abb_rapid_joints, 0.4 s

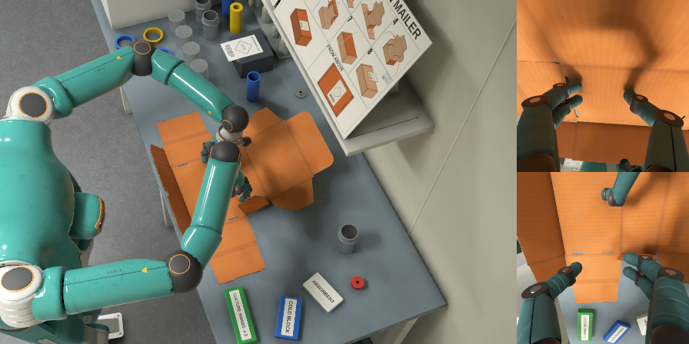R joints 100 23 -70 74 89 -89 56, 497 63 109, 2 7 -100, 96 26 4, 59, tips 0 -39 145, 12 38 147, -12 38 147. L joints 82 55 -71 84 -83 92 -31, 475 215 22, -26 -2 -96, 22 -97 -4, 59, tips 0 39 146, 12 -38 147, -12 -38 146. Torso joints 467. Base. Camera 394 -814 1662, 11 52 -85, 99 -14 4
T_ROB_R: MoveAbsJ [100.4,23.5,-70.2,73.7,88.8,-88.6,55.6], vmax, fine, tool0;
T_ROB_R: g_MoveTo 59.4;
T_ROB_R: Set_thumb [0.0,-38.9,145.3];
T_ROB_R: Set_index [11.5,37.7,146.5];
T_ROB_R: Set_middle [-11.5,37.6,146.8];
T_ROB_L: MoveAbsJ [81.9,54.6,-71.2,83.6,-83.0,92.0,-31.4], vmax, fine, tool0;
T_ROB_L: g_MoveTo 59.5;
T_ROB_L: Set_thumb [0.0,38.9,145.6];
T_ROB_L: Set_index [11.5,-37.7,146.5];
T_ROB_L: Set_middle [-11.5,-37.7,146.3];
Set_torso [466.9];
Set_base [0.0,0.0,0.0];

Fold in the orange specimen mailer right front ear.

T_ROB_R: MoveAbsJ [96.5,41.2,-69.3,102.5,85.8,-85.8,66.4], vmax, fine, tool0;
T_ROB_R: g_MoveTo 59.7;
T_ROB_R: Set_thumb [0.0,-39.0,145.2];
T_ROB_R: Set_index [11.5,37.1,146.8];
T_ROB_R: Set_middle [-11.5,37.9,146.8];
T_ROB_L: MoveAbsJ [81.4,54.1,-71.7,83.0,-83.4,91.6,-32.1], vmax, fine, tool0;
T_ROB_L: g_MoveTo 59.8;
T_ROB_L: Set_thumb [0.0,41.2,146.5];
T_ROB_L: Set_index [11.5,-34.1,147.7];
T_ROB_L: Set_middle [-11.5,-37.2,146.4];
Set_torso [465.5];
Set_base [0.0,0.1,0.0];
